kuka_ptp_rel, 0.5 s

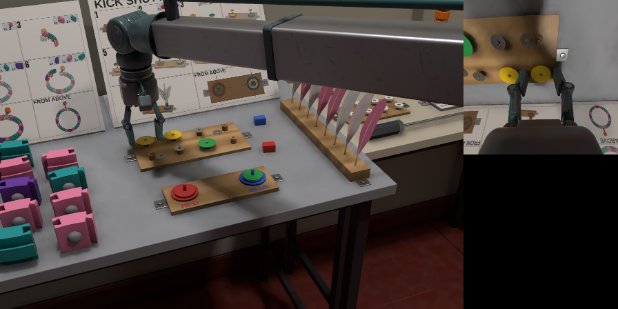R joints -29 82 281 239 0 -82 29, 895 477 33, 0 0 -100, 0 100 0, 48. Torso joints 691. Base. Camera -84 603 585, 81 -26 -53, -33 -94 -3

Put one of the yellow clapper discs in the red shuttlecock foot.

GRIP(32.5)
